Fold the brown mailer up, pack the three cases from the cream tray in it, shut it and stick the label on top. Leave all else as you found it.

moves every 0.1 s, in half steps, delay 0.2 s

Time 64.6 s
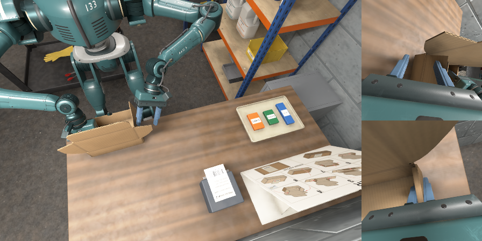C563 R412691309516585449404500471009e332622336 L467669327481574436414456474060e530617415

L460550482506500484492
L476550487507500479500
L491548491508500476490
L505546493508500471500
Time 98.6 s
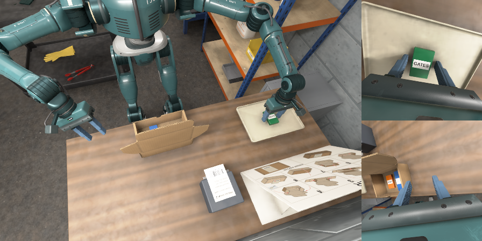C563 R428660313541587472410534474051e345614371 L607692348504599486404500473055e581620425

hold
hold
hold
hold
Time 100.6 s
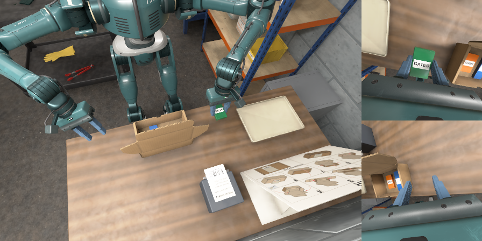C563 R428660313541587472410534474051e345614371 L535667341505599487404501472044e572605411

L380504467e427494427
L382506459e420500430
L382506453e410504433
L392506455e410506441
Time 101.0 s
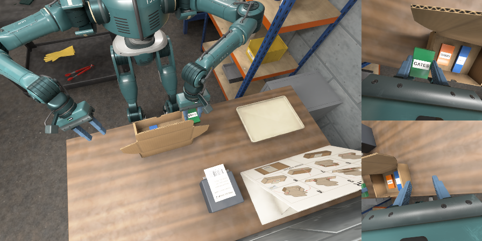C563 R428660313541587472410534474051e345614371 L512667335505599487404501472044e562604400

L433504472
L480502492499500503500
hold
hold
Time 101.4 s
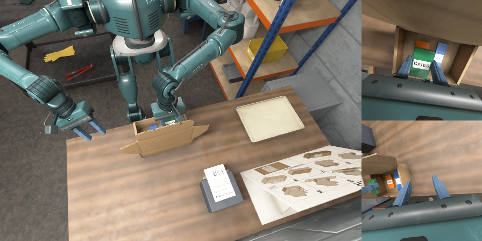C563 R428660313541587472410534474051e345614371 L493669328504599487404500472044e544605388

L500498500
hold
hold
hold
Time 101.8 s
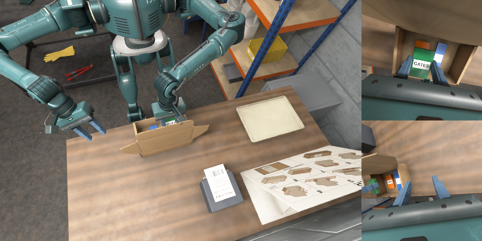C563 R428660313541587472410534474051e345614371 L494669328504599487404500472044e545606388

L500498500
hold
hold
hold
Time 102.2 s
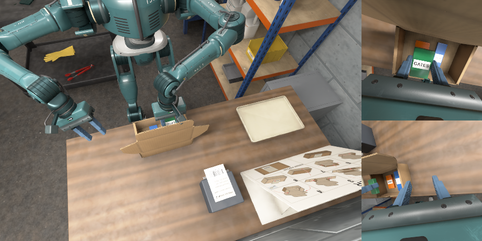C563 R428660313541587472410534474051e345614371 L494669328504599487404500472044e545606388

L502534499
L501568497
L501578497
L499568498e492530493
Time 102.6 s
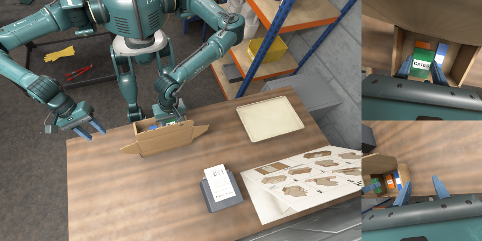C563 R428660313541587472410534474051e345614371 L494674328504599487404500472044e545607388

L500552500
L500532500499500498513
L501516502
L501504502500500500500
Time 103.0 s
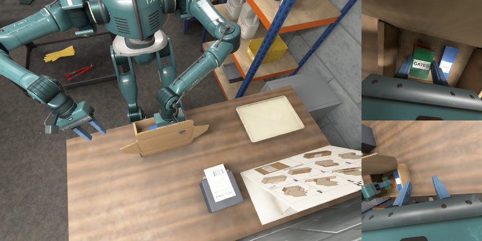C563 R428660313541587472410534474051e345614371 L494687327504599487404500472045e544614386

L500500500
hold
hold
hold
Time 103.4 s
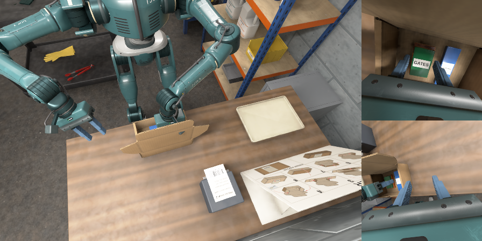C563 R428660313541587472410534474051e345614371 L494688327504599487404500472057e543615386

R501496493521510503500 L499446503497500499500
R501492484542522504500 L503396505496502500491
R503490483548526503500 L523392516490508503500e540440527
R503490483548526503500 L545416525488514503482
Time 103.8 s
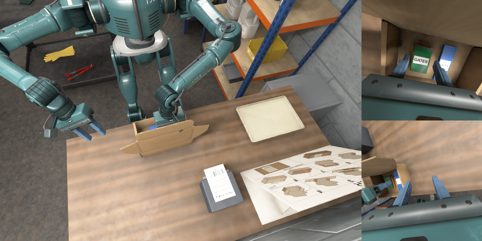C563 R428659312538590480408535483051e346613369 L493680328504599485404500473057e544613387

R505488482548524503500 L566444530485520505500
R505488482548524503500 L581466534483526506482
R507488481548526503500 L586474536483528506500
R509488482547530502500 L586476536482528509483e588510600
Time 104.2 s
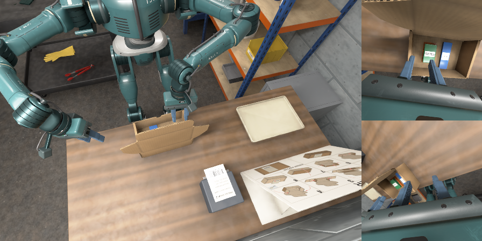C563 R429657307534593511407532518051e362611358 L507663334498596473401494488026e563604401

R512490483543532497500 L584476535482530509500e577514605
R514492482540534492500 L585478528479532508488e563518603
R520494481536538487500 L577482498471540509500
R523496484532542484500 L566486466461548512500
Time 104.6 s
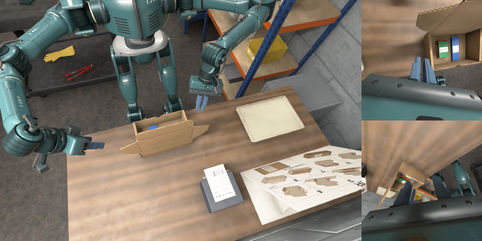C563 R431655304540586531414523545051e372611353 L523658341486592463401488509004e576606417

R524496482530544483500 L549492436455550513500
R524498480530544483500 L534496419451550513500
R524498480530542483500 L528498411450550511500e490574474
R524498482530542483500e489516505 L523498414452546510500e478588455
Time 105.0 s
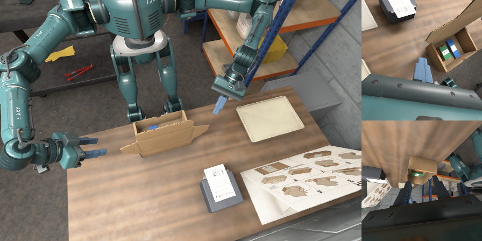C563 R437654300562570534439516578051e377617351 L537656330458572445414488550000e584616431

R524496480530542483500 L497504428464530508500e471574450
R521494479528540484500 L468508447480510505500e474544459
R514498487517528490500 L467506469492502502500e483518475
R505498496506510495500
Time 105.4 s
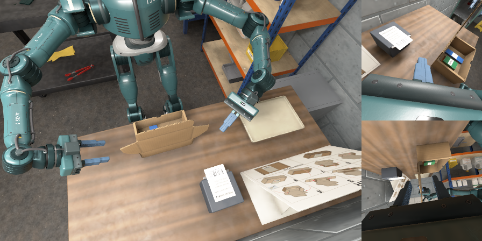C563 R441653296577557528464504593051e375619352 L538656315441555440428499569000e580629424

R500498500
L498502501
hold
hold
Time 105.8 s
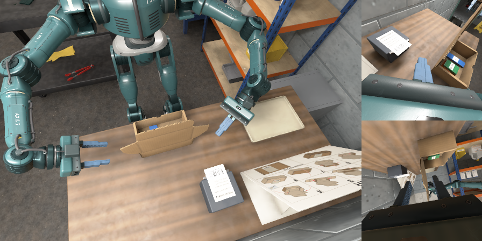C563 R442653295582553524472500596051e373621353 L535656313441553439428500569000e578631421

hold
L498500501
hold
hold
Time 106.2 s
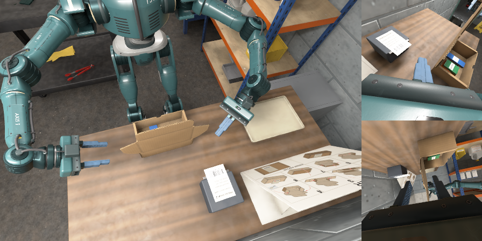C563 R442653295581553524472500596051e373621353 L535657313441553439428500569000e578631421

hold
R539502512500500500489 L502500499
R578504524500500500480
R591504527 L502500499
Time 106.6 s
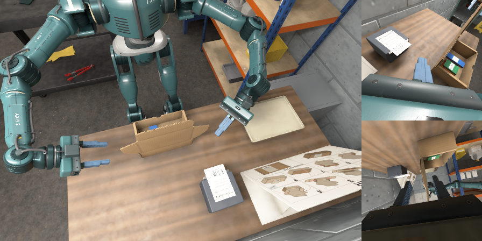C563 R443653295582553524472500596051e373621353 L535657313441553439428500569000e578631421

R583502524500500500483 L502500499
R580502523
R572500521
R546500513
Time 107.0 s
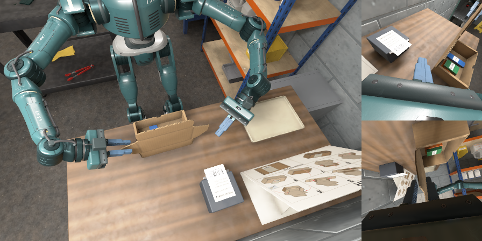C563 R462654301581553524472500596022e377622351 L535657313441553439428500569000e578631420

hold
R500500500 L500498500
R498500501500502500478
R500500500
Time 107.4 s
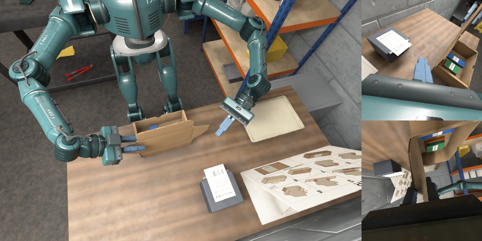C563 R470654303582553524472500596022e381622350 L535656313441553439428500570000e578631420

hold
hold
hold
hold
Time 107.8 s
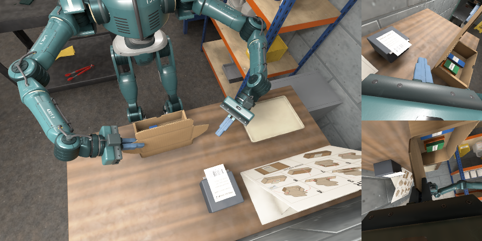C563 R470654304582553523472500596003e381622350 L535656313441553439428500569000e578631420

hold
hold
R501500497 L502502499
hold
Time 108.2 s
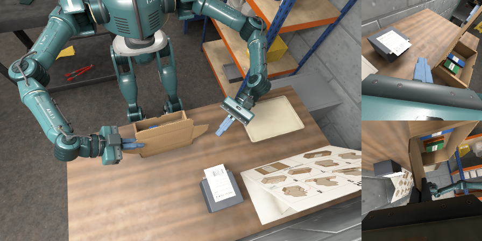C563 R470654304582553524472500596003e381622350 L535656313441553439428500569000e578631420

hold
hold
L475498508
L451498519
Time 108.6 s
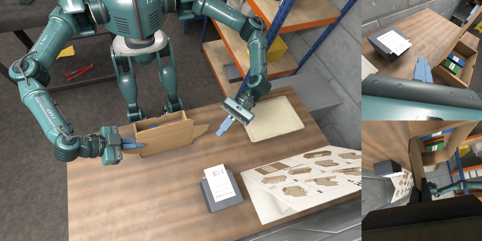C563 R470654303581553524472500596003e381622350 L536657313441553439428500569000e578632420

L451498532
L462500541500502500515
L469502537500510500500
L473502526500518500525
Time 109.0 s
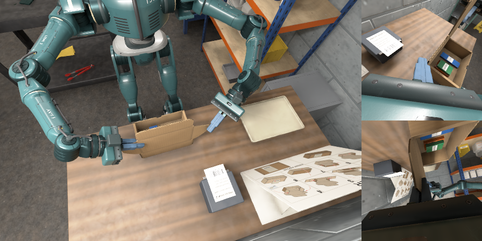C563 R470654303582553524472500596003e381622350 L526656319441553439428500570004e580631424

L477500513500520500500
R501500497 L482500504501516502521
L481502498501516502500
R501500497500502500500 L480502494500520500519
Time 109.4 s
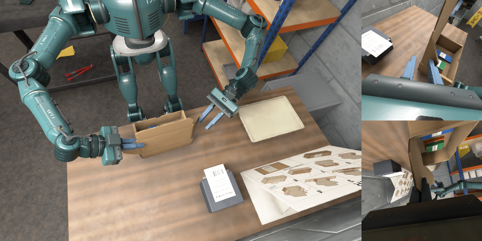C563 R470654303581553524472500596003e381622350 L522656322435553446436500577033e580632424

L474502488500528500500
L468500484500538500500e463504442
L456500483500542500496e453498430
L449500482500538500482
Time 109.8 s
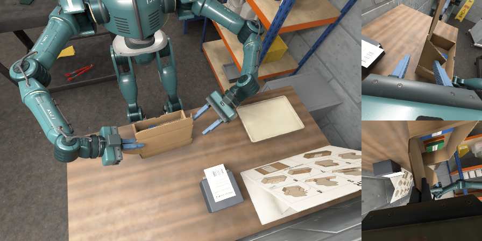C563 R470654303581553525471500596003e382622350 L518656321426553459451500587056e576634418

L454500482500524500500
L464500482499508498481
L476500483
L483500484500500500481
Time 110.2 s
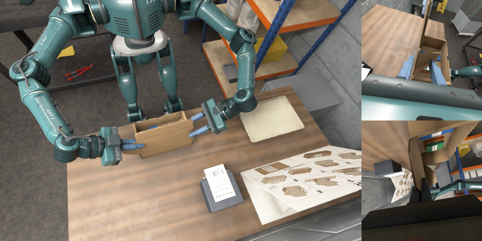C563 R470654303582553524472500596003e382622350 L508656317418553477472500596034e566634405

L489500487
L494500492500500500492
L496500495500500500495
hold
